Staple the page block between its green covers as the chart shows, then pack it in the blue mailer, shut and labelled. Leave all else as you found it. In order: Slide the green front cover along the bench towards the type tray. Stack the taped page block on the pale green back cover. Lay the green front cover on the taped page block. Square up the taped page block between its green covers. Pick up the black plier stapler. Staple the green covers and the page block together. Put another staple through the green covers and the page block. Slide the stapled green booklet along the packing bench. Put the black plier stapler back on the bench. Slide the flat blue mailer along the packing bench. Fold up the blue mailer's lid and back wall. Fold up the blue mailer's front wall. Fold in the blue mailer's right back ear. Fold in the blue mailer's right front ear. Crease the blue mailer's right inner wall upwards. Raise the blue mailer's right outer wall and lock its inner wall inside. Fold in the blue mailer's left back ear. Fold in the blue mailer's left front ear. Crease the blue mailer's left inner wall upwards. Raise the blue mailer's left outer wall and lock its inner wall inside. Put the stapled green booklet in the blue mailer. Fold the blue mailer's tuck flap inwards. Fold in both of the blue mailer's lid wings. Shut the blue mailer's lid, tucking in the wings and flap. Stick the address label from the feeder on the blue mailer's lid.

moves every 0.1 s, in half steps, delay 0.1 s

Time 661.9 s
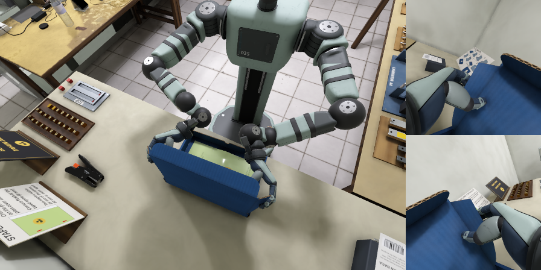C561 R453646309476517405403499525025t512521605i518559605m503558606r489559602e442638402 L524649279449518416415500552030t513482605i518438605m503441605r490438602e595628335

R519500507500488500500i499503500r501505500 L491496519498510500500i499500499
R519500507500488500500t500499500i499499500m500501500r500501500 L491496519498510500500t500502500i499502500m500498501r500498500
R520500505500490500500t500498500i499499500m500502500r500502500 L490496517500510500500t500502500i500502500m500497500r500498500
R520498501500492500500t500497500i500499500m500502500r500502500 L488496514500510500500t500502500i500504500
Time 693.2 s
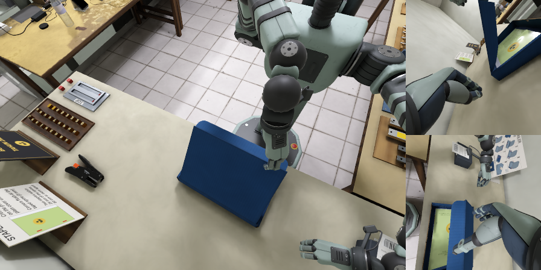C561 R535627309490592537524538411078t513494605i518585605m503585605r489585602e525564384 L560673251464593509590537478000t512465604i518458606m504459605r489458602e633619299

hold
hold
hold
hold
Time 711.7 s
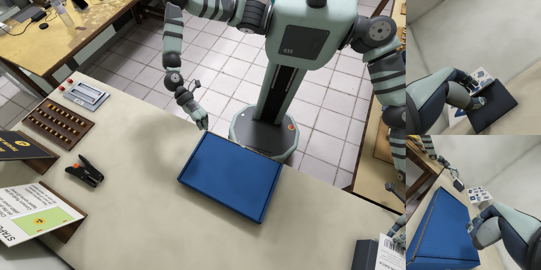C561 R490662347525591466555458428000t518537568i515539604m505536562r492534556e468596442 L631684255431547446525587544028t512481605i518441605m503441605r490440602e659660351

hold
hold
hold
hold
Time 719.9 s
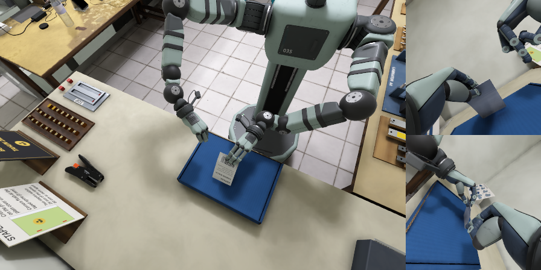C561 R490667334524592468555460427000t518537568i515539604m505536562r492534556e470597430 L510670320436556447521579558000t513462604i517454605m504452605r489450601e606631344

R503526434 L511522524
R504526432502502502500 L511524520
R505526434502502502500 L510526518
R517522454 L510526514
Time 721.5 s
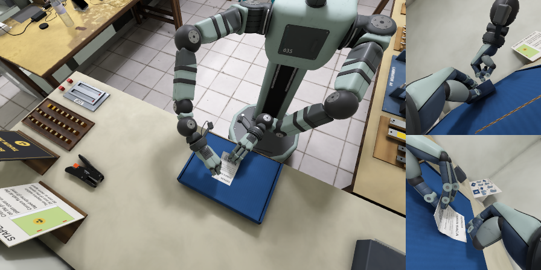C561 R501680311523593470555462426000t518537568i515539604m505536562r492534556e479610403 L514684326436556447521579558000t513462604i517454605m504452605r489450601e599636349

R508500499 L500498500
R516504498
R519506497 L500500500
R517508496 L498500500
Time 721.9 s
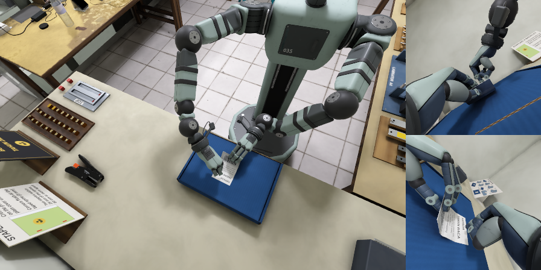C561 R502681311523593470555462426000t518537568i515539604m505536562r492534556e480610403 L513684326436556447521579558000t513462604i517453605m504452605r489450601e599636349

R512518500
R506526503 L502498500
R504518503
hold
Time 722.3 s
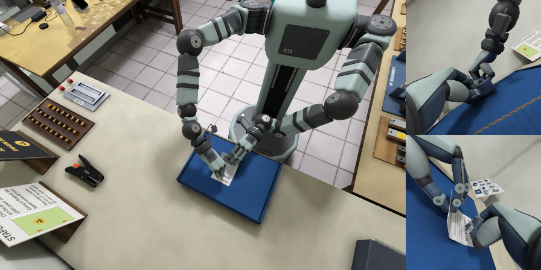C561 R504686310523593470555462426000t518537568i515539604m505536562r492534556e480613401 L513684326436556447521579558000t513462604i517453605m504452605r489450601e599637349

hold
hold
hold
hold
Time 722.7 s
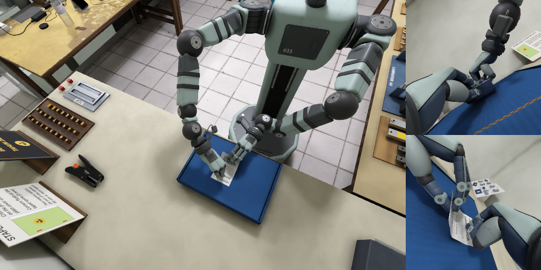C561 R504686310523593470555462426000t518537568i515539604m505536562r492534556e481613401 L513684326436556447521579558000t513462604i517454605m504452605r489450601e599637349

hold
hold
R504500501
R504502501
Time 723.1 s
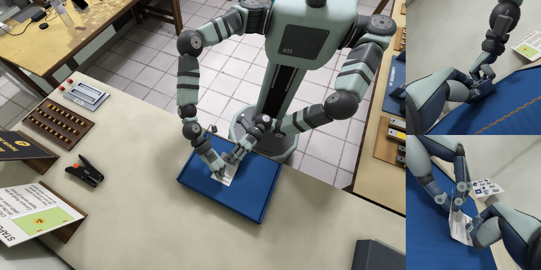C561 R504686310523593470555462426000t518537568i515539604m505536562r492534556e481613401 L513684326436556447521579558000t513462604i517454605m504452605r489450601e599637349

R504506503
R502506502
R502508502
Ri500502501
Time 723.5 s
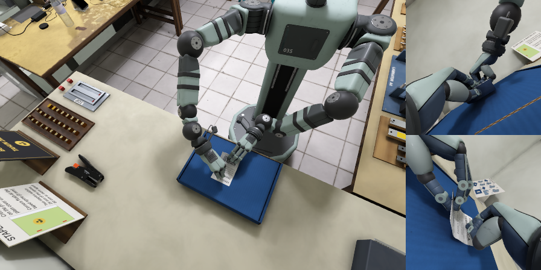C561 R504686310523592469555462426000t518537568i515539604m505536562r492534556e481614401 L513684326436556447521579558000t513462604i517454605m504452605r489450601e599637349

hold
hold
Lt500497499i500504499m500502499
Ri499502501 Lt501500500i500501500m500500501
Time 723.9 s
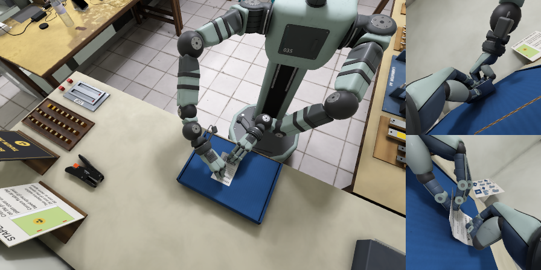C561 R504686310523592469555462426000t518537568i515540604m505536562r492534556e481614400 L513684326436556447521579558000t513462604i517454605m504452605r489450601e599637349

Lt500501500i500499500m500499500r500499500
hold
Ri499503501 Lt500501500i500499500m500498500r500498500
L502498500t500502500i500498500m500498500r500498500
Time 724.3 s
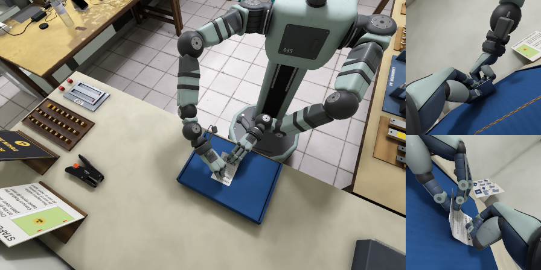C561 R504686310523592469555462426000t518537568i515539604m505536562r492534556e481614400 L513684326436556447521579558000t512463604i517452605m504451605r489449601e599637349

Lt500506500i500495500m500495500r500495500
Lt500512500i500493500m500494500r500493500
Ri499503501 Lt500513500i500496500m500496500r500495501
Lt501512499m500499500r500498501
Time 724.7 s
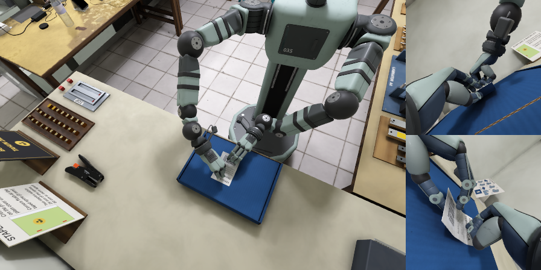C561 R504686310523592469555462426000t518537568i515540604m505536562r492534556e481614400 L513684326436556447521579558013t512471604i518447605m503446605r489443601e599637349

Lt501508499m500501500r500501500
Ri499504501 Lr500502500
Lt502502500r500503500
Lt502500501r500503500
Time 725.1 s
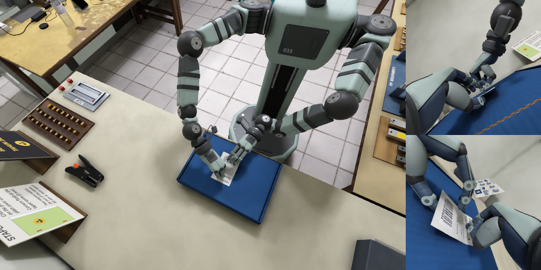C561 R504686310523592469555462426000t518537568i515539604m505536562r492534556e481614401 L513684325436555447520579558021t512480603i518446605m503446605r489443602e599637349

Ri499505501 Lt502499501
Lt500496501
Ri499505502 L507498509t499495500
Ri499506502 L519498521t499496500
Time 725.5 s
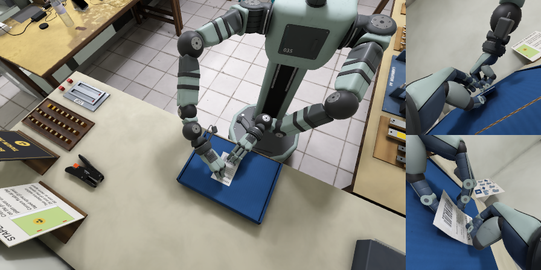C561 R504686310523592469555462426000t518537568i515540604m505536562r492534556e481614400 L513684326436556447521579558020t513478604i518446605m503446605r489446602e599637349

Ri499505501 L526498530
L527498534
Ri499505501 L535488525499506496500e468448514
Ri499503501 L547472509494518487500e494426497
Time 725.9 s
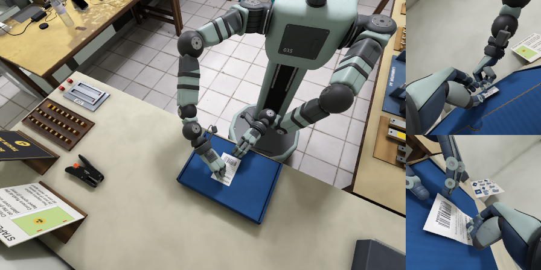C561 R504686310523592469555462426000t518537568i514541604m505536562r492534556e481614401 L519683333436556448523579557017t513475604i518446605m503446605r489446602e592629352

L557462496489526478500e519412482
L562460493489528476500e537416479
L561460495489530476500e559422472
Ri499506502 L559460494489530476500e581428469
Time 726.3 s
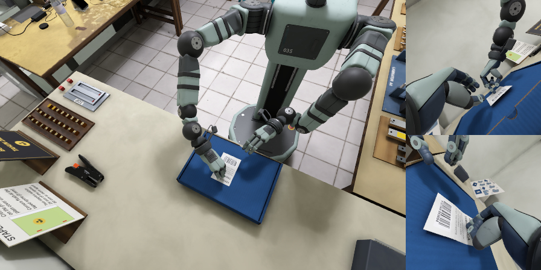C561 R504686310523592469555462426000t518537568i514541604m505536562r492534556e481614401 L530675332436562455543578546016t513475604i518446605m503446605r489446602e595614350

Ri499506502 L562462487493522481500e598436467
Ri499505501 L568466473500508488500e607450471
Ri500499500 L570466461503498492500e593452487
R504508503i500497499 L571466457505496495500
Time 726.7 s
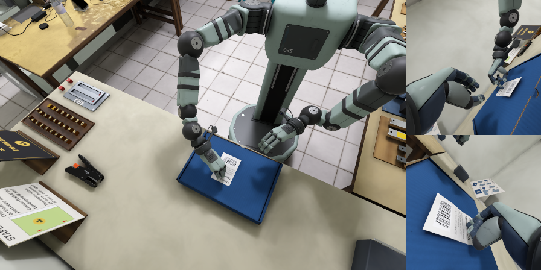C561 R504686310523592469555462426000t518537568i514543605m505536562r492534556e481614401 L545667326439569460557573538016t513475604i518446605m503446605r489446602e619598343

Ri500499500 L569468457505494495500
Ri500499500 L569468457505494495500
Ri500499500 L571466457505494495500
L571466457505494495500
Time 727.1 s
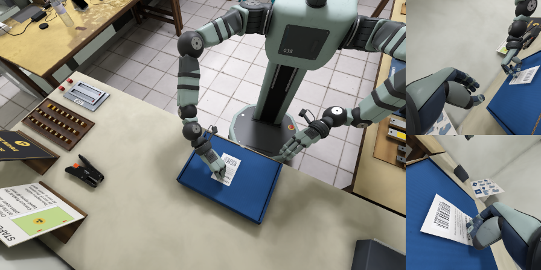C561 R504686310523592469555462426000t518537568i514543605m505536562r492534556e481614401 L558660318443572460558569542016t513475604i518446605m503446605r489446602e629589345

Ri500498499 L555476469503496494500
R501510504 L526488486
hold
R501510504i500497499 L500500500500498500500
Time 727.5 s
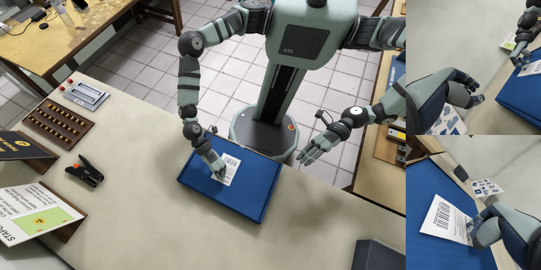C561 R504686310523592469555461426000t518537568i514543605m505536562r492534556e481614401 L567656313446574460559567545016t513475604i518446605m503446605r489446602e637580349

hold
Ri501496499
R508510515
R518508533i500497499
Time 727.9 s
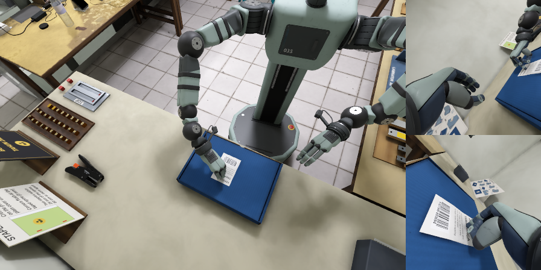C561 R504686310523592469555461426000t518537568i514542605m505536562r492534556e481614401 L567656312447574460559567545016t513475604i518446605m503446605r489446602e636580349

R526506548i501495498
R527506554i501494498
R527506554i501495498
R525504552i501495498
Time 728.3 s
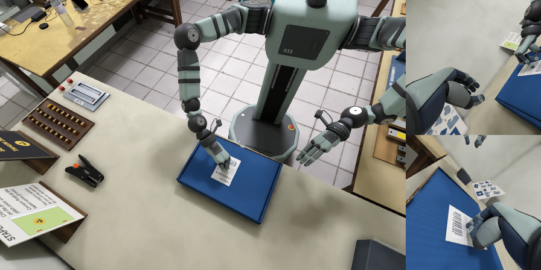C561 R509686319523592469555462426000t518537568i514541605m505536562r492534556e478610405 L567657313447574460559567545016t513475604i518446605m503446605r489446602e636580349

R520504541i501495498
R511504524
hold
Ri501496498
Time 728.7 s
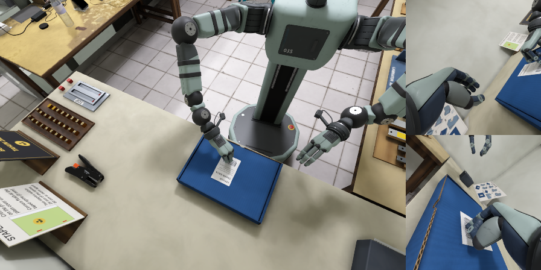C561 R512686325523592469555462426000t518537568i515539604m505536562r492534556e476606408 L567656313447574460559567545016t513475604i518446605m503446605r489446602e636580349

hold
R512504498
R532504488i500497499
R531506478i500498499
R507506465i500499500
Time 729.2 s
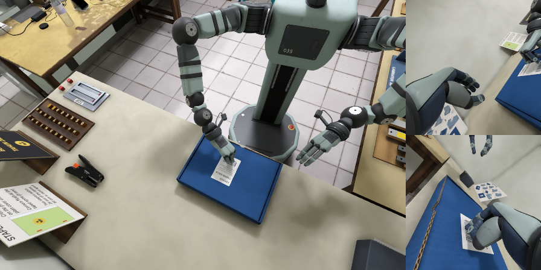C561 R515686324523592469555462426000t518537568i516534601m505536562r492534556e478606407 L567656313447574460559567545016t513475604i518446605m503446605r489446602e636580349

R486504458
R476504456
R474506456
R474506456
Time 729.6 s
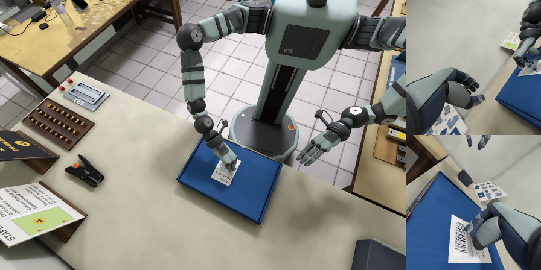C561 R514686315523593470556462426000t518537568i516531601m505536562r492534556e481609402 L567657312447574460559567545016t513475604i518446605m503446605r489446602e636580349

R476506456
R476506456
R470506471i499504502
R460506500i499503501
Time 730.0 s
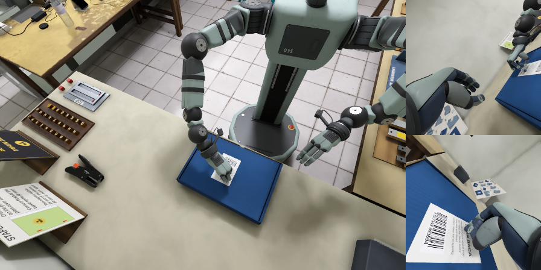C561 R508686305523593470556462426000t518536568i516531601m505536562r492534556e485616396 L567656313447574460559567545016t513475604i518446605m503446605r489446602e636580349

R451506521i499503501
R447506529i499503501
R465506535
R494504544
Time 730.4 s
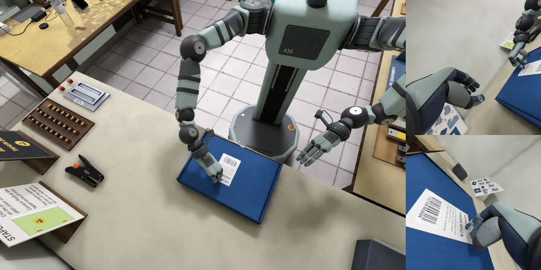C561 R500686307523592470555462426000t518537568i515538603m505536562r492534556e482617399 L567657312446574460559567545016t513475604i518446605m503446605r489446602e636580349

R515504549i500497499
R523504550
R525504550
R525504550i501495498
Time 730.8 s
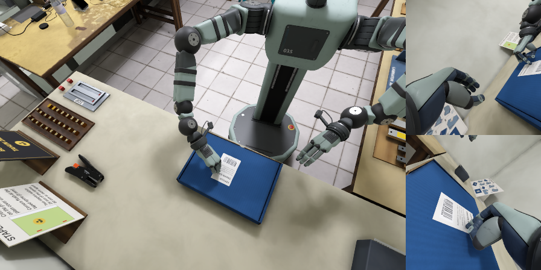C561 R502686317523592469555462426000t518537568i515539604m505536562r492534556e477610406 L567656312446574460559567545016t513475604i518446605m503446605r489446602e636580349

R527504550i501495498
R525504550i501495498
R521504539
R511504522502500500500
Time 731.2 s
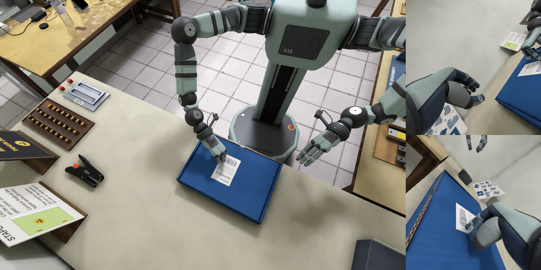C561 R506686326523592469555462426000t518537568i515536603m505536562r492534556e476606410 L567656312446574460559567545016t513475604i518446605m503446605r489446602e636580349

hold
hold
R497460506 Lt500502500i500498500m500498500r500497500
R488420512i500499499 Lt500506500i500494500m500494500r500494500
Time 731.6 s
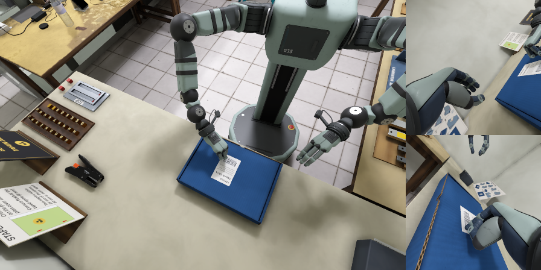C561 R507686328523593470555463426000t518537568i515535602m505536562r492534556e475603412 L567657312447574460559567545017t513475604i518446605m503446605r489446602e636580349

R469422534i499504502 Lt500509500i500491500m500491500r500491500
R451450560i499506503 L503496505t500511500i500489500m500490500r500490500
R442464571 L511494508t500511500i500489500m500489500r500489500
R437466572 L521490511t500512500i500489500m500489500r500489500
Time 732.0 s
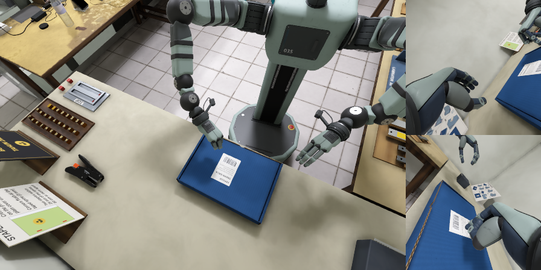C561 R501673335522593470555463426000t518537568i515538604m505536562r492534556e473596422 L567656313446574460559567545034t512483604i518437605m503437605r489437602e636580349

R442468571e483492578 L528488514t500512500i500489500m500489500r500489500
R442466571e487496579 L530488514t500512500i500489500m500489500r500489500
R440466570 L530488514t500511500i500490500m500489500r500490500
R440466570 L528488514t500511499i500490499m500489500r500489500
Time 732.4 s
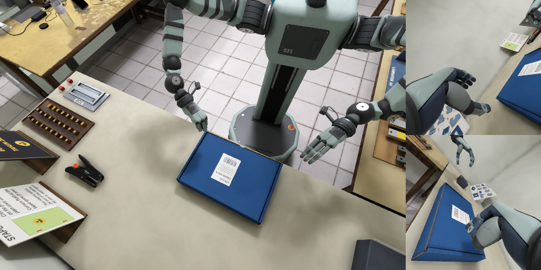C561 R487666350522593470555462426000t518537568i515539604m505536562r492534556e469593440 L572654315447574460559567545062t512498605i518423606m503423605r489423602e641579351

R442466571 L527488512t500509499i500492499m500490500r500493500
R444468567 L527490512i500494499m500494500r500494500
R466480542 L519494509
R488492514
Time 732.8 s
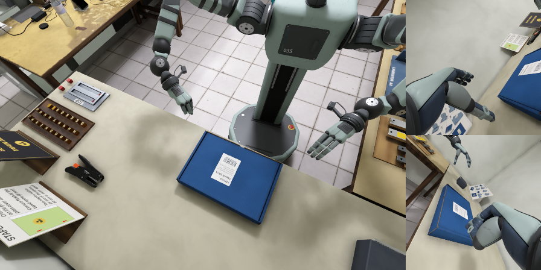C561 R474659365522593469555462426000t518537568i515539604m505536562r492534556e470591455 L577652318447574460559567545081t512510603i518411604m503411606r489412602e647577353

hold
hold
R502498502500500500500
hold
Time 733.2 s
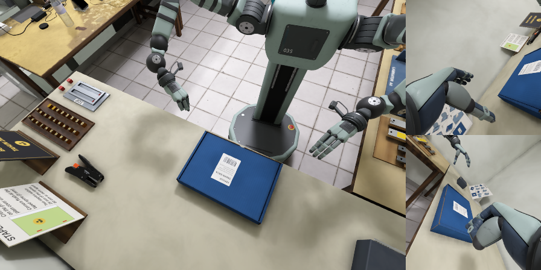C561 R473658367522593470556463426000t518537568i515539604m505536562r492534556e470591456 L578652318447574460559567545081t512510603i518410604m503410606r489410602e648577353

hold
L504498503
hold
L502500502
hold
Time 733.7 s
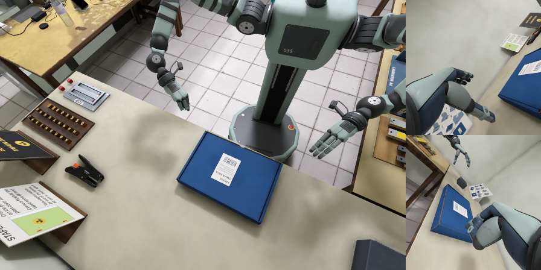C561 R473658367522593470555463426000t518537568i515539604m505536562r492534556e470591456 L578651318447574460559567545081t512510603i518410604m503410606r489410602e648577353

hold
Rt500501502i499504501m500500501
Rt499499514i499516504m499501510r500499504
Rt497485532i498531504m498510528r499501521
Rt495461534i502542500m498533539r498523542
Rt496457521i503531498m499550530r498546541
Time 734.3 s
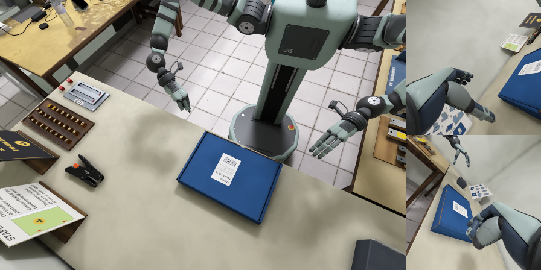C561 R473658367522593470555463426000t517535583i513554608m505537575r492532563e470591456 L578652318447574460559567545081t512510603i518410604m503410606r489410602e648577353

Rt498467504i504521496m500543514r499553523
Rt499484497m500521501r500531505
Rm500508499r500514498
Rr500507499
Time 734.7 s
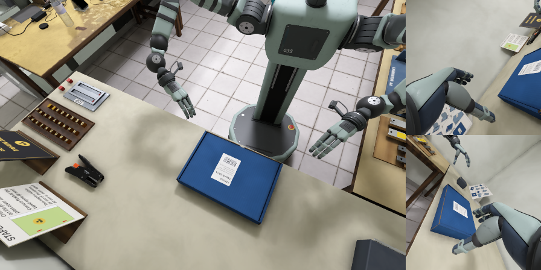C561 R473658367522593470555463426081t513491604i517588605m503587605r490584603e470591456 L578652318447574460559567545081t512510603i518410604m503410606r489410602e648577353

Rt500499500r500505499
hold
hold
hold
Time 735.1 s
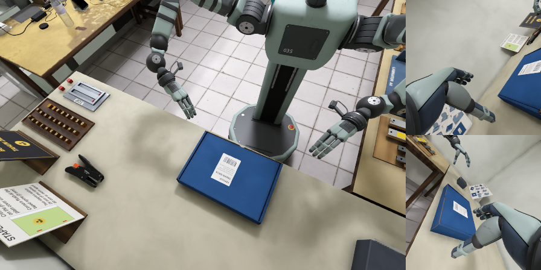C561 R473658367522593470555463426081t512489603i517588605m503589605r490590602e470591456 L578652318447574460559567545081t512510603i518410604m503410606r489410602e648577353

hold
hold
hold
hold
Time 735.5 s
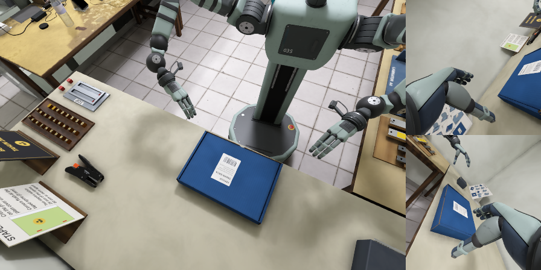C561 R473658367522593470555463426081t512489603i517588605m503589605r490590602e470591456 L578652318447574460559567545081t512510603i518410604m503410606r489410602e648577353

hold
hold
hold
hold
